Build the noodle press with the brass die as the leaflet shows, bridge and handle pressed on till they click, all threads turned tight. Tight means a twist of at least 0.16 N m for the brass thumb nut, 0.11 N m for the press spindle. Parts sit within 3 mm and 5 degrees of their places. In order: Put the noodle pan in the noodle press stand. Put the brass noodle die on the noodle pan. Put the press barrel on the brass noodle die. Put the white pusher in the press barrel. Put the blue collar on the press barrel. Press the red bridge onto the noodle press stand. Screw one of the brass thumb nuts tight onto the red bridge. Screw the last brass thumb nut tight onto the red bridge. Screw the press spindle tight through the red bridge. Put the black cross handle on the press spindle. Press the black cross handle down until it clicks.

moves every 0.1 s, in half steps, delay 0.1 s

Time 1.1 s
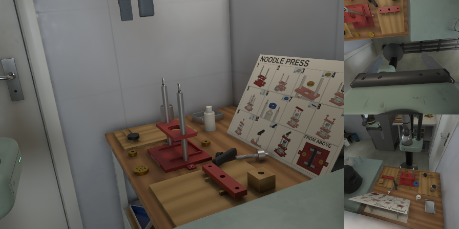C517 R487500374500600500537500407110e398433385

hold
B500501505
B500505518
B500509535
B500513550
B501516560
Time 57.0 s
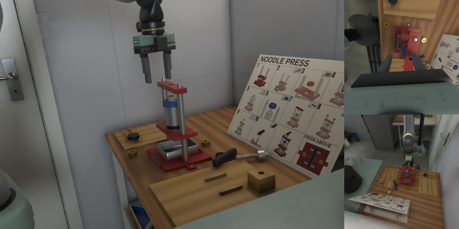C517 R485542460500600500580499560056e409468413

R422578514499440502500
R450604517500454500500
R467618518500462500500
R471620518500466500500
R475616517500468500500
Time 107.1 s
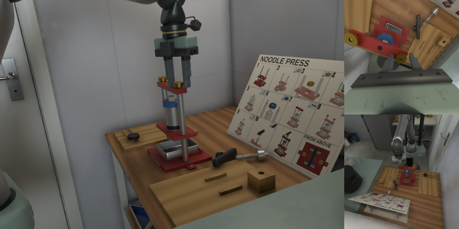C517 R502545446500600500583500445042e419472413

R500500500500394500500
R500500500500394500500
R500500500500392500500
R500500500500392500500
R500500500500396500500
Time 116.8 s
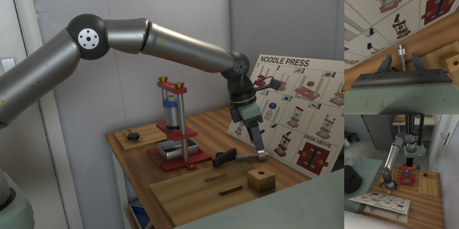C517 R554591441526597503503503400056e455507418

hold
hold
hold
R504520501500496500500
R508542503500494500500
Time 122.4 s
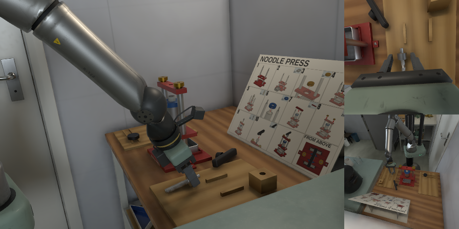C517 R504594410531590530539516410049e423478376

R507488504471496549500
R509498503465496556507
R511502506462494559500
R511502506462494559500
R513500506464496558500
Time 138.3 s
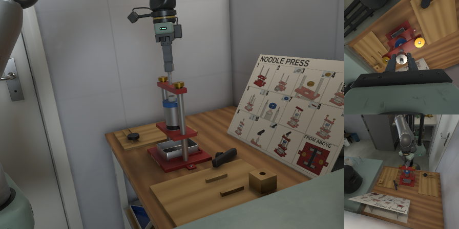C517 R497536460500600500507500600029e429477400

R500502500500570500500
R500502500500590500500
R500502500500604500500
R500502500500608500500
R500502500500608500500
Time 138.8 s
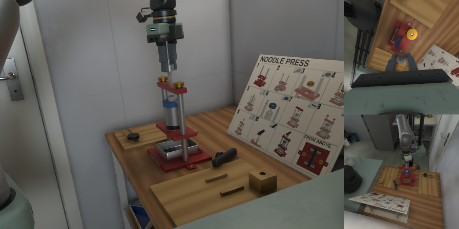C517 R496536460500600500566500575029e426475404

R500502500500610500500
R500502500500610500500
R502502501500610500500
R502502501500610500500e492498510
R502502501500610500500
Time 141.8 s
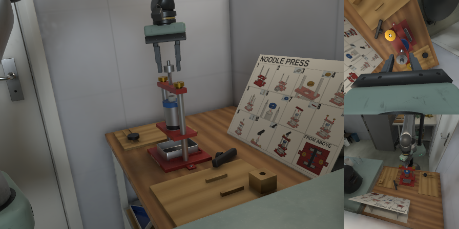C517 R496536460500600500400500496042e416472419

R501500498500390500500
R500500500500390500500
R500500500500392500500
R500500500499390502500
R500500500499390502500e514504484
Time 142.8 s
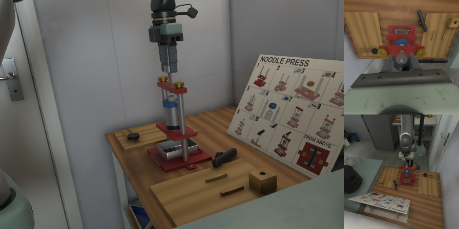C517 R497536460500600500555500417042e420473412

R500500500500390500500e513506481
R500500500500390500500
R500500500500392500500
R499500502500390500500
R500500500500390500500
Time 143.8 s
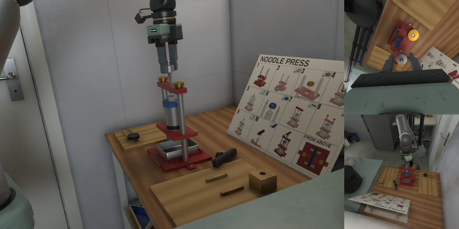C517 R497536460500600500543500590042e427476402

R500500500500456500460
R500500500500486500460
hold
hold
hold
R500500500500534500500
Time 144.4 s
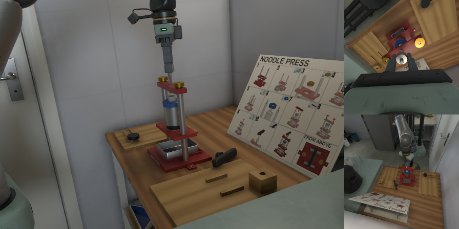C517 R497536460500600500507500600029e428477400

R500500500500568500500
R500500500500590500500
R500500500500602500500
R500500500500608500500
R500500500500610500500
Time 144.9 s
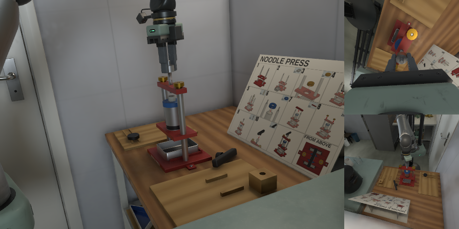C517 R496536460500600500566500575029e425475404

R500500500500610500500
R500500500500610500500e492498512
R502500501500610500500
R502500501500610500500
R502500501500610500500
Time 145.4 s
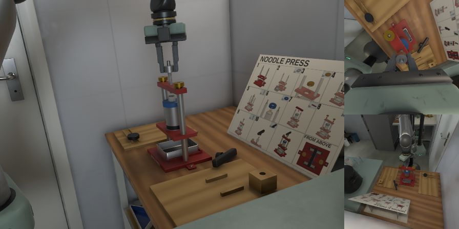C517 R496537460500600500598500479029e422474409

R502500501500610500500
R502500501500608500500
R502500501500610500500
R502500501500610500500
R502500501500610500500
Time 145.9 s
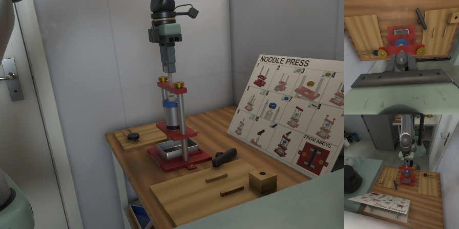C517 R496537460500600500530500405029e419473413

R503500499500610500500e497498508
R503500499500610500500
R503500499500610500500
R503500499500610500500
R503500499500610500500
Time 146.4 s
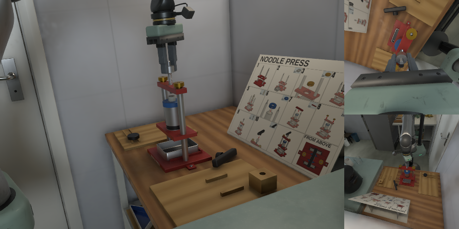C517 R496537460500600500431500427029e417472417

R503500499500610500500
R503500499500610500500
R501500498500606500500
R501500498500596500500
R501500498500578500513
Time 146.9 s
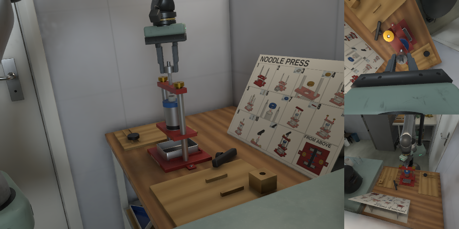C517 R496537460500600500403500523029e415472421

R501500498500544500500
R501500498500514500500
hold
R499500502500494500500
R500500500500466500500
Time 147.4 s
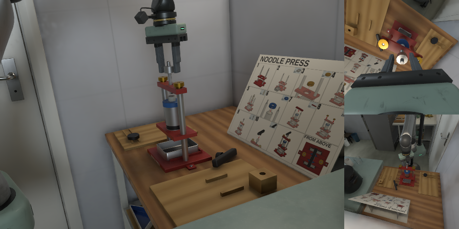C517 R497537460500600500418500557042e415472422

R500500500500436500500e509502486
R500500500500412500500
R500500500500396500500
R499500502500392500500
R500502500500392500500
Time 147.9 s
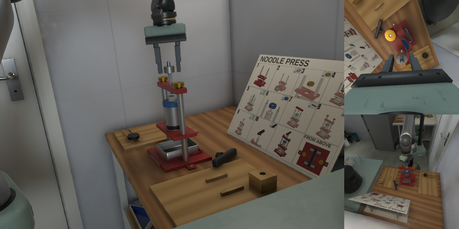C517 R496537460500600500400500496042e416472419

R501500498500390500500
R500500500500390500500
R500500500500390500500
R500500500500390500500
R500500500500390500500e512502483
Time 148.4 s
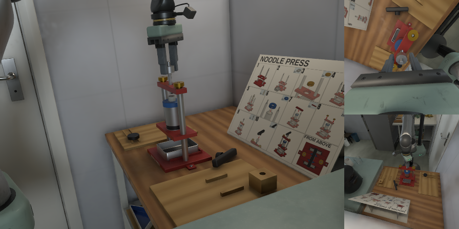C517 R497537460500600500455500411042e417472416

R500500500500390500500
R501500498500392500500
R500500500500390500500
R499500502500390500500
R500500500500390500500
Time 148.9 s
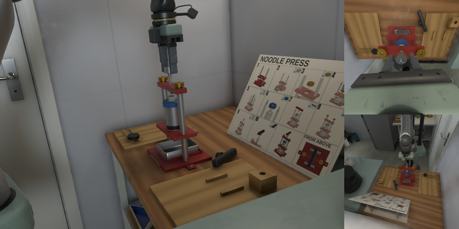C517 R497537460500600500555500417042e420473412

R500500500500390500500e513506481
R500500500500390500500
R500500500500392500500
R500500500500392500500
R500502500500390500500
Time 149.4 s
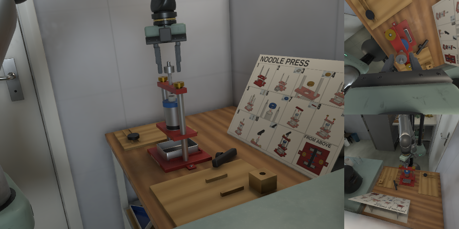C517 R497537460500600500600500507042e423474408

R500502500500390500500
R500500500501390498500e514508477
R500500500501394498500
R500500500500404500500
R499500502500422500460
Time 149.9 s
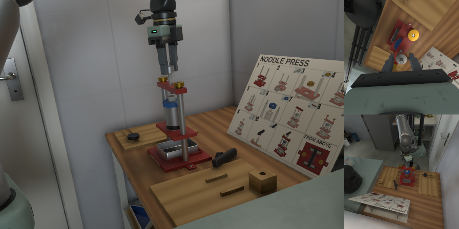C517 R497537460500600500543500590042e427476402

R501500498500456500460
R500500500500486500467
hold
hold
hold
R500500500500534500500
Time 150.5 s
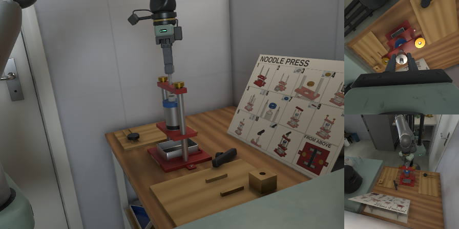C517 R497537460500600500507500600029e428477401

R500500500500568500500
R500500500500590500500
R500500500500604500500
R500500500500610500500e491494514
R500500500500610500500
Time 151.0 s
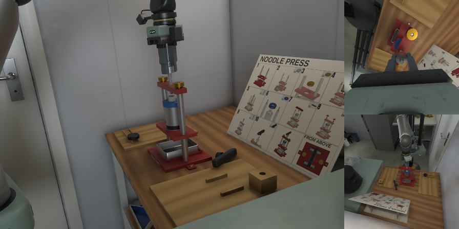C517 R497537460500600500566500575029e425475404

R500500500500610500500
R500500500500610500500
R502500501500610500500
R502500501500610500500
R502500501500610500500
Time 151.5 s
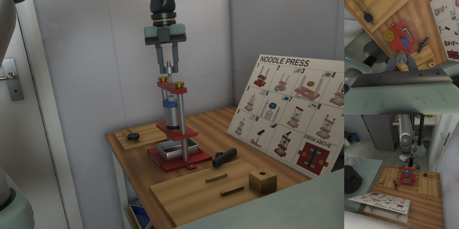C517 R496537460500600500598500478029e422474409

R502500501500610500500
R502500501500610500500
R502500501500610500500
R502500501500610500500e495498509
R502500501500610500500
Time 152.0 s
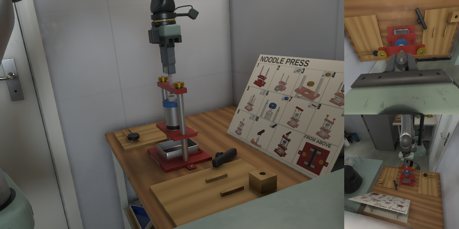C517 R496537460500600500529500404029e419472414

R503500499500610500500
R503500499500610500500
R503500499500610500500
R503500499500612500500
R503500499500612500500
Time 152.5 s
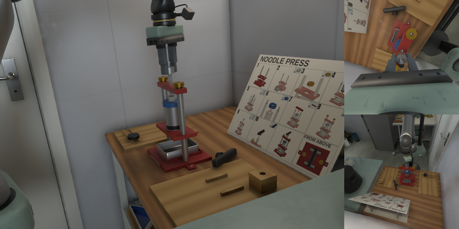C517 R496537460500600500430500428029e417472417

R503500499500610500500
R503500499500608500500
R501500498500608500500e496500505
R501500498500596500500
R501500498500578500513
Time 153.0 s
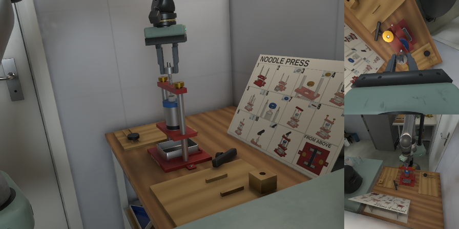C517 R496538460500600500403500525029e415472420

R501500498500546500500
hold
R501500498500502500500
hold
hold
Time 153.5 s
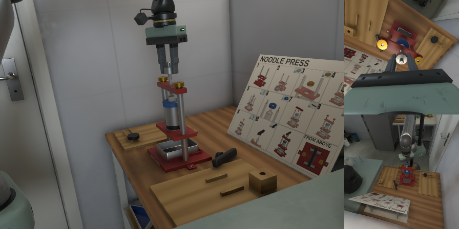C517 R496538460500600500420500559029e415472421

R500500500500494500500
R499500502500466500500
R500500500500434500500
R500500500500410500500
R500500500500396500500
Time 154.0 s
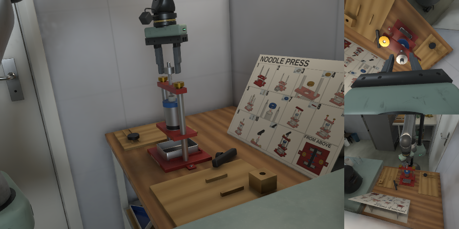C517 R497538460500600500407500536042e415472421

R500500500500390500500
R500500500500390500500
R500500500500390500500
R500500500500390500500e510502482
R500500500500390500500
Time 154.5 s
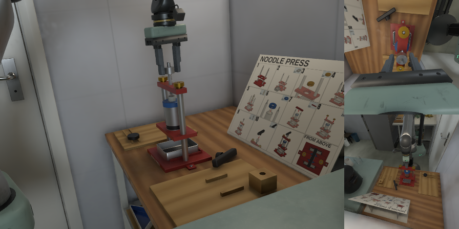C517 R497538460500600500421500438042e417472418

R500500500500390500500
R499500502500388500500
R500500500500388500500
R500500500500390500500
R500500500500390500500
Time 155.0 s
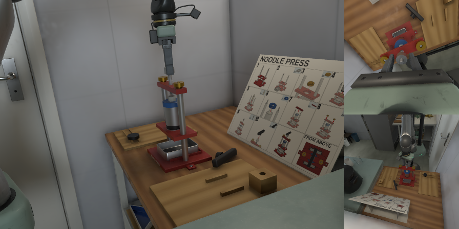C517 R497538460500600500516500401042e419472414

R500500500500390500500e513504481
R500500500500388500500
R500500500500390500500
R500500500500390500500
R500500500500388500500
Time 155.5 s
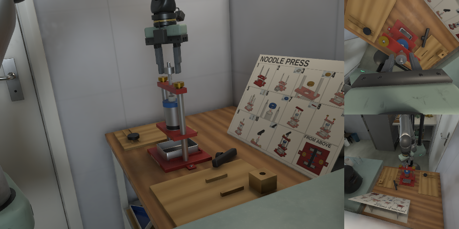C517 R497538460500600500594500466042e422473409

R500500500500388500500
R500500500500390500500
R500502500500390500500e516508478
R500500500500390500500
R500500500500392500500
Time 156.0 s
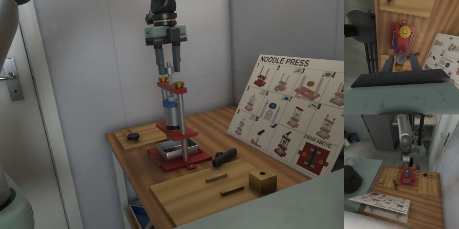C517 R497538460500600500574500567042e425475405

R500500500500404500500
R500500500500422500460
R500500500500456500460
R500500500500486500467
hold
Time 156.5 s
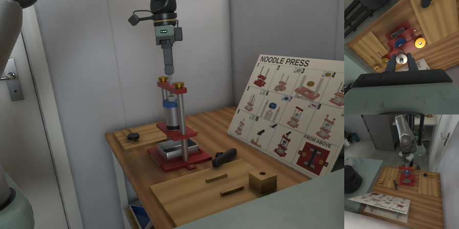C517 R497537460500600500506500600029e428477401

hold
R500500500500500500500
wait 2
R500500500500534500500
R500500500500572500500
R500502500500594500500e487492513
R500502500500608500500
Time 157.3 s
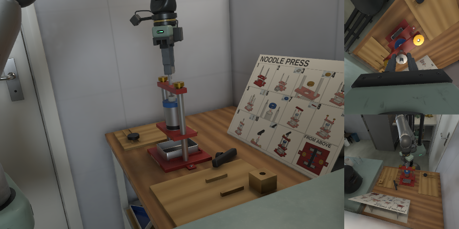C517 R497538460500600500531500595029e427476402

R500502500500614500500
R500502500500614500500
R500502500500616500500
R500502500500616500500
R502502501500614500500e491498514
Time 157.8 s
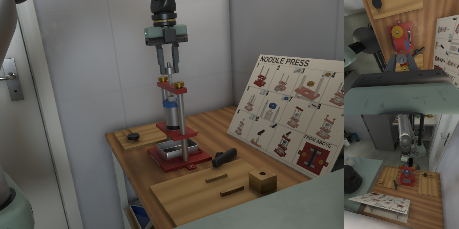C517 R496538460500600500598500517029e423474408

R502502501500614500500
R502500501500616500500
R502500501498616499500
R502500501500616500500
R502500501500614500500
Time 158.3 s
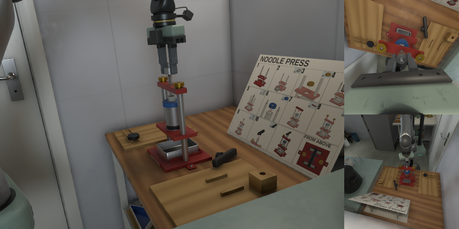C517 R496538460500600500559500419029e420473412

R502500501500614500500
R503500499500616500500e499500510
R503500499499616502500
R503500499499616502500
R503500499500614500500
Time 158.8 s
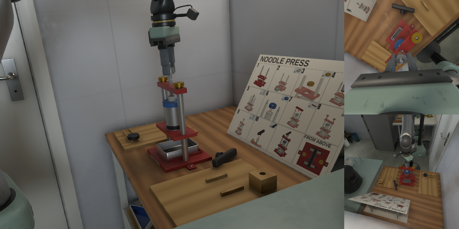C517 R496538460500600500454500411029e418472416

R503500499500614500500
R503500499499616502500
R503500499500614500500
R501500498500600500500
R501500498500582500500
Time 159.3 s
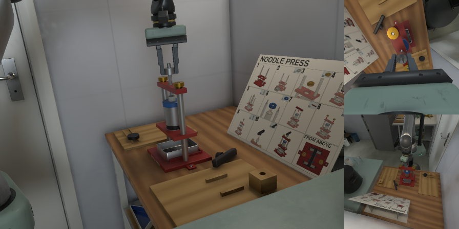C517 R496538460500600500400500501029e415472420

R501500498500550500500
R502500501500520500500
hold
hold
R503500499500504500524
